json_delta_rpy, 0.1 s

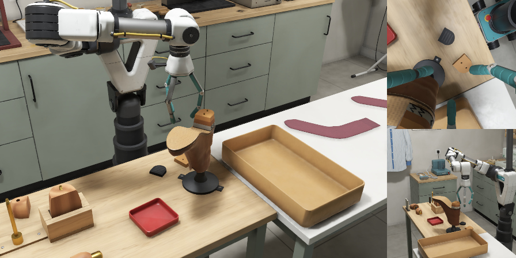R 401 21 210, 0 -1 -100, -57 82 0, 67, tips 0 -40 199, 35 19 199, -34 20 200. Camera 1449 -531 862, -74 43 -51, 49 87 1

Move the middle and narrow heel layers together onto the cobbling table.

{"arm": {"position": {"x": 10.2, "y": 8.3, "z": 17.4}}}
